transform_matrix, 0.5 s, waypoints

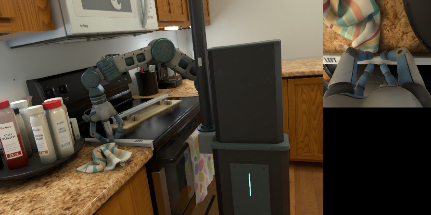R -201 543 945, 11 -2 -99, 74 67 7, 32, tips 0 -26 155, 25 0 155, 0 26 156, -25 0 156. Base. Camera -1050 -83 1297, 89 39 -24, 37 -92 -14
matrix: -0.665 0.738 0.112 -0.201 0.741 0.671 -0.019 0.543 -0.089 0.070 -0.994 0.945; gripper: 0.032; thumb: 0.000 -0.026 0.155; index: 0.025 0.000 0.155; middle: 0.000 0.026 0.156; ring: -0.025 0.000 0.156
base: 0.000 0.000 0.000

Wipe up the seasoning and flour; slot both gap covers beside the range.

matrix: -0.666 0.738 0.109 -0.198 0.742 0.671 -0.004 0.551 -0.076 0.079 -0.994 0.945; gripper: 0.061; thumb: 0.000 -0.041 0.157; index: 0.042 0.000 0.158; middle: 0.000 0.041 0.158; ring: -0.041 0.000 0.158
base: 0.000 0.000 -0.002
